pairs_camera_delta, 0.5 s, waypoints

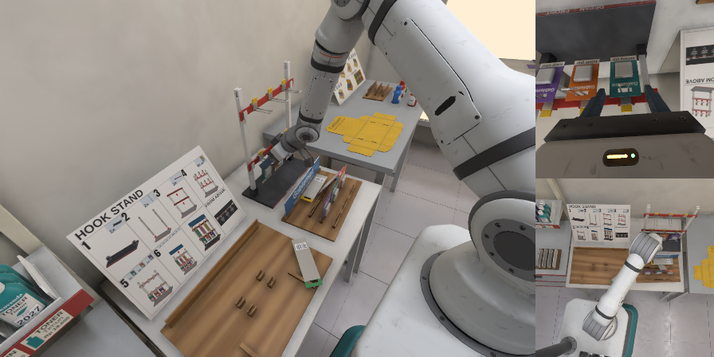R 7 -67 898, -49 35 80, -57 57 -59, 70. Base. Camera 1415, -8 -76 -64

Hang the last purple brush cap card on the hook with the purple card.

position x=+159 y=+65 z=-100 rotation rx=-0.8 ry=-1.2 rz=-1.8 | base forward=+0 left=+0 turn_left=+0.0
